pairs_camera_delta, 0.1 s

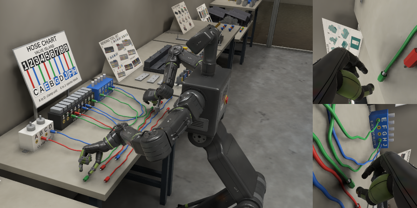R -31 -2 2134, 11 39 91, -94 -26 22, 11, tips 15 29 124, 15 65 125, 7 45 72, -10 40 64, -21 38 58. L -291 274 1505, -32 92 -24, 93 26 -25, 13, tips 15 -27 124, 15 -67 125, 7 -43 74, -10 -40 66, -22 -39 59. Base. Camera 1804, 5 -90 -43

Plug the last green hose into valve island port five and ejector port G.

R: position x=+0 y=-5 z=-2 rotation rx=+0.0 ry=+0.0 rz=+0.0 grip=+4 thumb thumb_x=+0 thumb_y=-2 thumb_z=+0 index index_x=-1 index_y=+3 index_z=+0 middle middle_x=+0 middle_y=+0 middle_z=+1 ring ring_x=+0 ring_y=+0 ring_z=+2 little little_x=+0 little_y=+0 little_z=+1 | L: grip=-1 thumb thumb_x=+1 thumb_y=+0 thumb_z=+0 index index_x=+0 index_y=+0 index_z=+0 middle middle_x=+0 middle_y=+0 middle_z=+0 ring ring_x=+0 ring_y=+0 ring_z=-1 little little_x=+0 little_y=+0 little_z=+0 | base forward=+0 left=+0 turn_left=+0.0
